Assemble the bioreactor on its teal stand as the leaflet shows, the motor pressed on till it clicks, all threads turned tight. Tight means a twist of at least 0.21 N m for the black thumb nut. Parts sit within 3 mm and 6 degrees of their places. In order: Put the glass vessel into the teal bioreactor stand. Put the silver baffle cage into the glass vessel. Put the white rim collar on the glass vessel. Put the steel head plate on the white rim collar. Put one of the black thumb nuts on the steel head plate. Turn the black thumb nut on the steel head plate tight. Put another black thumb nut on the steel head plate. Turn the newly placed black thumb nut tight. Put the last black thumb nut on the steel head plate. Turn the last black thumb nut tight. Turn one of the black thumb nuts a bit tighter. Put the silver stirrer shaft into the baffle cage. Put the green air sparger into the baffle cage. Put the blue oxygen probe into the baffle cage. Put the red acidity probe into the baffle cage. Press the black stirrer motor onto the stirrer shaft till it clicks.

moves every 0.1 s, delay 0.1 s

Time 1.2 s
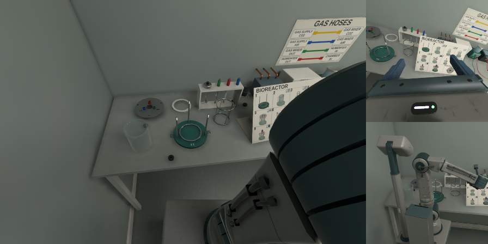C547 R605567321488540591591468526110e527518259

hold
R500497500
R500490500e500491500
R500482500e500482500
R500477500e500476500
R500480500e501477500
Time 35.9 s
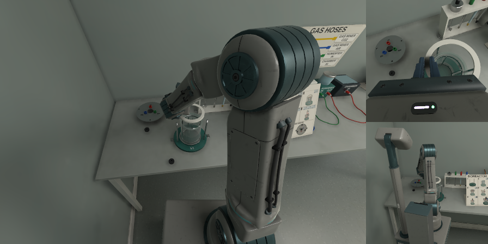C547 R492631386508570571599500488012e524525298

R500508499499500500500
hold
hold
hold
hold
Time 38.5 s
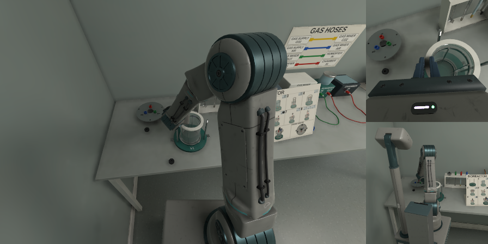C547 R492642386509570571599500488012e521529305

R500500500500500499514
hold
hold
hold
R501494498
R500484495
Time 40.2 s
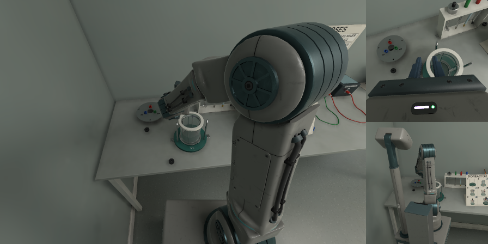C547 R492623382509570571599499488026e525522289

B533500500
B548500500
B556500500
B555500500
B545500500
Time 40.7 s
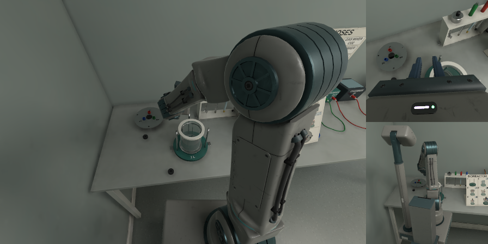C547 R492623382509570571599499488026e525522291

B529500500
hold
hold
hold
hold
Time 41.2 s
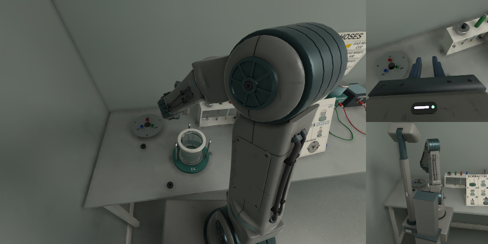C547 R492623383509570571599499488026e525522289

hold
hold
hold
hold
R490509505496505503497
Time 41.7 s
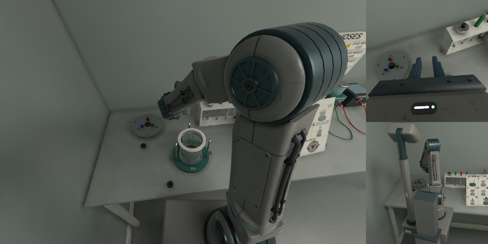C547 R492623382509570571599499488026e525522289

R479518510492512506500
R465530516486519510493
R456537519483523512487
R450541520481526514500
R448543521480527515500
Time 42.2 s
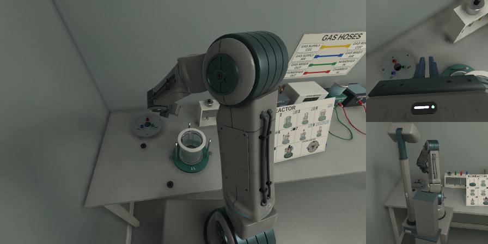C547 R477636388515584552592507461009e516534312

R446543521480527515500
R446541521480527515497
R447539520481526515500
R451535519483524514500
R461528515487519511500
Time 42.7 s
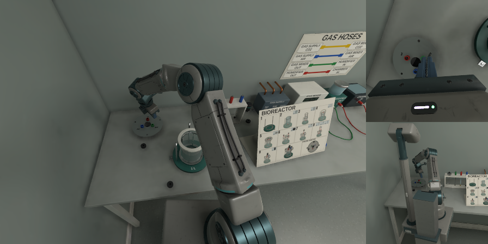C547 R453655397510598516565506424002e506557334

R472519512491514508500
R484509507495507505500
hold
hold
R501499500501500500500
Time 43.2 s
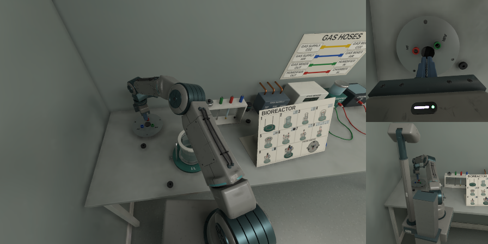C547 R440664402500600499547499412002e500576343

hold
hold
R501509500
R502520499
R502530499
